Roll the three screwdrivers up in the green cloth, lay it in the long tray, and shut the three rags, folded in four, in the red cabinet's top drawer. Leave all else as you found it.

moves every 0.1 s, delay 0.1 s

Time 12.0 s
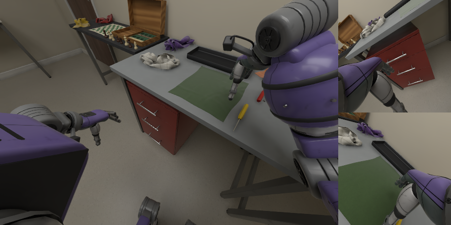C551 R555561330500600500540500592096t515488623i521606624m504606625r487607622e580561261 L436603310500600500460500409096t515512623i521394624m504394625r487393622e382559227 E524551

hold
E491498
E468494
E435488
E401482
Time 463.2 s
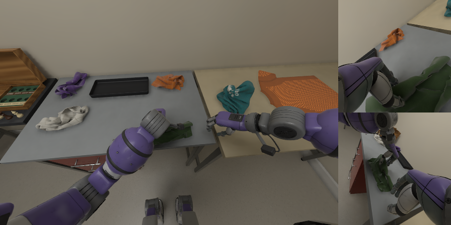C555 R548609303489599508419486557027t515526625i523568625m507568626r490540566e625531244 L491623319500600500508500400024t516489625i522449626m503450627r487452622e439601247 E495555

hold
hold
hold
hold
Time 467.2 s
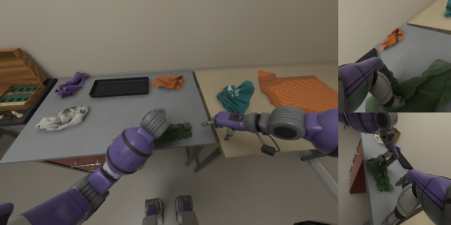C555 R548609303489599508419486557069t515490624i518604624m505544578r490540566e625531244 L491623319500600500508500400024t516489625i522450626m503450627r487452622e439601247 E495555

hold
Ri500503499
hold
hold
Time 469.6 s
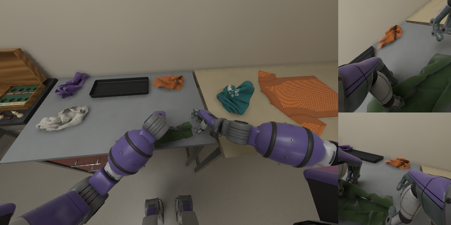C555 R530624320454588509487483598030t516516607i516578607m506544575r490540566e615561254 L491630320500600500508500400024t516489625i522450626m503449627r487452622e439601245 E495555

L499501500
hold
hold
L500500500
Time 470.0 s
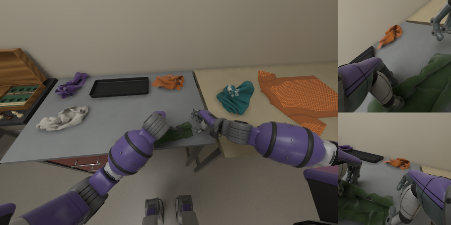C555 R530624320454588509487483598030t516516607i516578607m506544575r490540566e615561254 L491630320500600500508500400024t516489625i522450626m503450627r488452622e439601245 E495555

hold
hold
hold
hold
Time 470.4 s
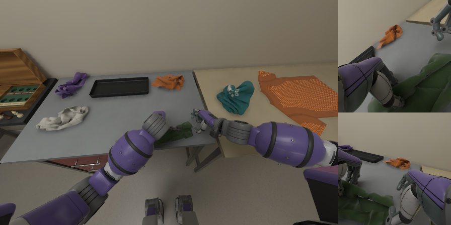C555 R530624320454588509487483598030t516516607i516578607m506544575r490540566e615561254 L490630320500600500508500400024t516489625i522450626m503449627r488452622e439601245 E495555

hold
hold
hold
hold
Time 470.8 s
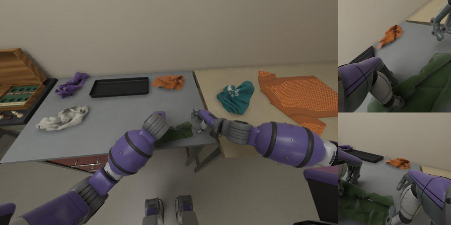C555 R530624320454588509487483598030t516516607i516578607m506544575r490540566e615561254 L491630320500600500508500400024t515489625i522450626m503449627r488452622e439601245 E495555

hold
hold
hold
hold
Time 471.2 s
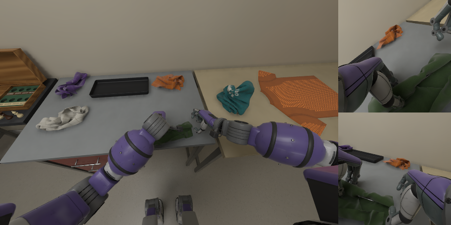C555 R530624320454588509487483598030t516516607i516578607m506544575r490540566e615561254 L491630320500600500508500400024t515489625i522450626m503449627r488453622e439601245 E495555

hold
hold
hold
hold
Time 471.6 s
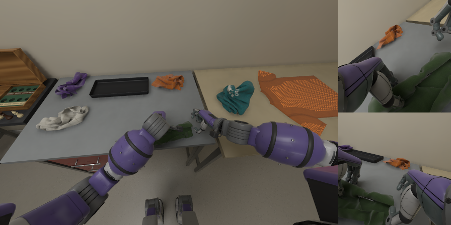C555 R530624320454588509487483598030t516516607i516578607m506544575r490540566e615561254 L491630320500600500508500400024t515489625i522450626m503449627r488453622e439601245 E495555

hold
hold
hold
hold
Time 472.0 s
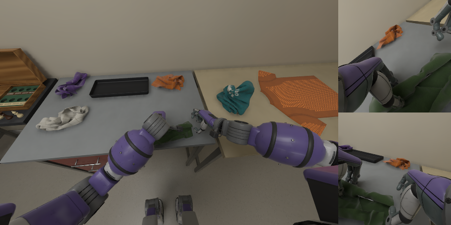C555 R530624320454588509487483598030t516516607i516578607m506544575r490540566e615561254 L491630320500600500508500400024t515489625i522450626m503449628r488453622e439601245 E495555

hold
hold
hold
hold
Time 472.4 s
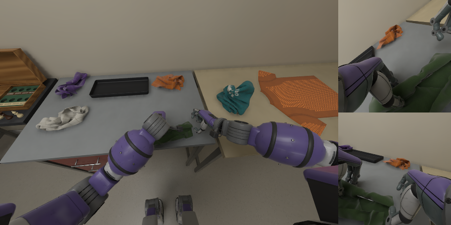C555 R530624320454588509487483598030t516516607i516578607m506544575r490540566e615561254 L491630320500600500508500400024t515489625i522450626m503450627r488453622e439601245 E495555

hold
hold
hold
hold
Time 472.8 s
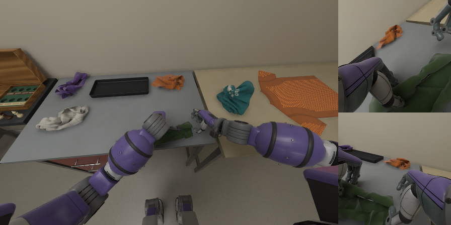C555 R530624320454588509487483598030t516516607i516578607m506544575r490540566e615561254 L491630320500600500508500400024t515489625i522450626m503450627r488453622e439601245 E495555

hold
hold
hold
hold
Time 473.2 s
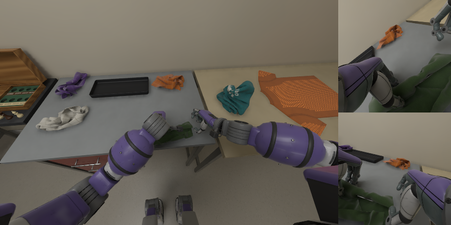C555 R530624320454588509487483598030t516516607i516578607m506544575r490540566e615561254 L491630320500600500508500400024t515489625i522450626m503450627r488453622e439601245 E495555

hold
hold
hold
hold
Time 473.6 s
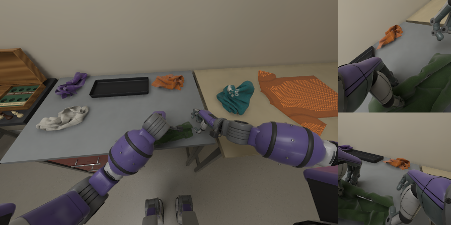C555 R530624320454588509487483598030t516516607i516578607m506544575r490540566e615561254 L491630320500600500508500400024t515489625i522450626m503450627r488453622e439601245 E495555

hold
hold
hold
hold
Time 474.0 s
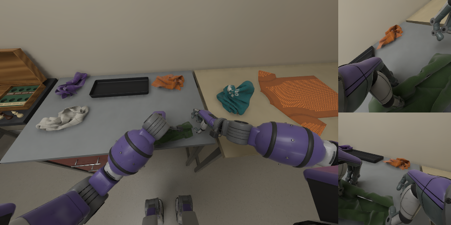C555 R530624320454588509487483598030t516516607i516578607m506544575r490540566e615561254 L491630320500600500508500400024t515489625i522450626m503450627r488453622e439601245 E495555

hold
hold
hold
hold
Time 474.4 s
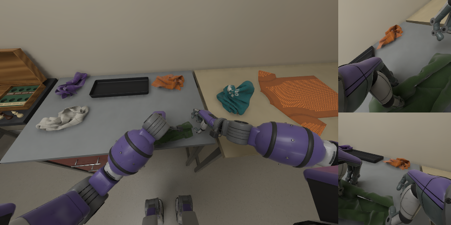C555 R530624320454588509487483598030t516516607i516578607m506544575r490540566e615561254 L491630320500600500508500400024t515489625i522450626m503450627r488453622e439601245 E495555

hold
hold
hold
hold
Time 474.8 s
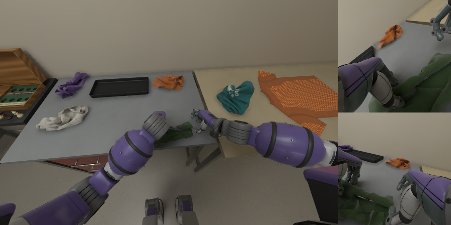C555 R530624320454588509487483598030t516516607i516578607m506544575r490540566e615561254 L491630320500600500508500400024t515489625i522450626m503450627r488453622e439601245 E495555

hold
hold
hold
hold
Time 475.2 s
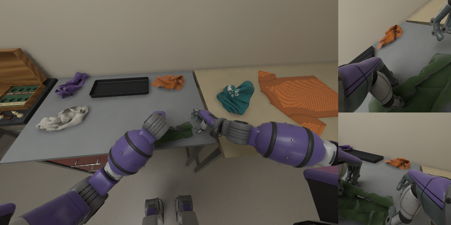C555 R530624320454588509487483598030t516516607i516578607m506544575r490540566e615561254 L491630320500600500508500400024t515489625i522450626m503450627r488453622e439601245 E495555

hold
hold
hold
hold
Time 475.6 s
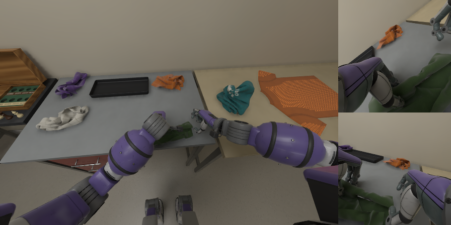C555 R530624320454588509487483598030t516516607i516578607m506544575r490540566e615561254 L491630320500600500508500400024t515489625i522450626m503450627r488453622e439601245 E495555

R496502501501499500500
R492504503501498500500
R490506504502497500500
R489507504502496499500
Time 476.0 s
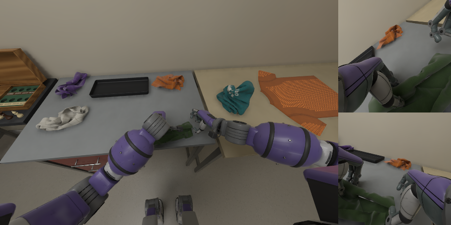C555 R528625321454588509486482597030t516516607i516578607m506544575r490540566e614562255 L491630320500600500508500400024t515489625i522450626m503450627r488453622e439601245 E495555

R492508503502496499500
R494508502502497500500
R497509500
R498508500
